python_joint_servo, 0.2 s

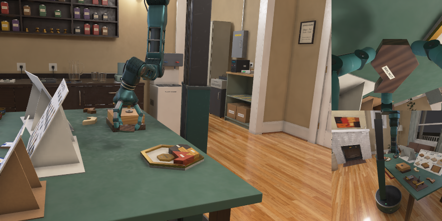R joints -72 0 102 -26 -105 -55, 216 309 91, 1 35 -94, -58 77 28, 74, tips 0 -26 153, 39 22 153, -56 32 153. Torso joints 837. Base. Camera 145 1429 386, -8 -98 -20, -100 8 3
arm.servo_j([-1.251, -0.006, 1.773, -0.461, -1.840, -0.963])
arm.gripper.move(0.074)
arm.move_thumb(0.000, -0.026, 0.153)
arm.move_index(0.039, 0.022, 0.153)
arm.move_middle(-0.056, 0.032, 0.153)
torso.move(0.837)
base.move(0.000, 0.000, 0.000)

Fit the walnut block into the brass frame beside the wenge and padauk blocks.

arm.servo_j([-1.327, 0.048, 1.746, -0.321, -1.906, -0.576])
arm.gripper.move(0.060)
arm.move_thumb(0.000, -0.024, 0.153)
arm.move_index(0.032, 0.019, 0.152)
arm.move_middle(-0.048, 0.028, 0.154)
base.move(0.000, 0.000, 0.001)
